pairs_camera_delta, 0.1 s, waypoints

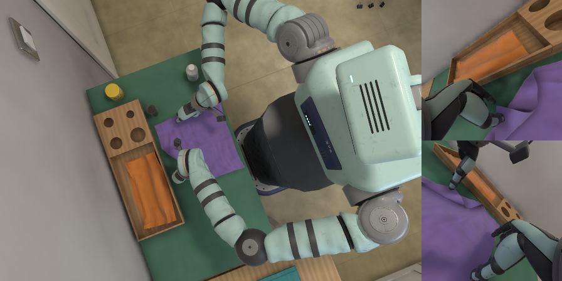R -78 -80 1144, 1 11 99, -94 34 -3, 48, tips 13 -2 105, 13 81 105, 5 37 62. L -88 103 1137, 22 -13 97, 63 -74 -24, 12, tips 13 -22 105, 13 -57 106, 5 -36 63. Base. Camera 1165, 0 -11 -99

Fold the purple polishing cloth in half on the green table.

R: position x=-3 y=+2 z=+3 rotation rx=+0.0 ry=-0.3 rz=-0.6 grip=-1 thumb thumb_x=+0 thumb_y=+0 thumb_z=+0 index index_x=+0 index_y=+0 index_z=+0 middle middle_x=+0 middle_y=+0 middle_z=-1 | L: position x=+2 y=-2 z=+5 rotation rx=-0.4 ry=-0.8 rz=+0.1 grip=-11 thumb thumb_x=+0 thumb_y=-8 thumb_z=+0 index index_x=+0 index_y=+10 index_z=+0 middle middle_x=+0 middle_y=+0 middle_z=+0 | base forward=+1 left=+0 turn_left=+0.0
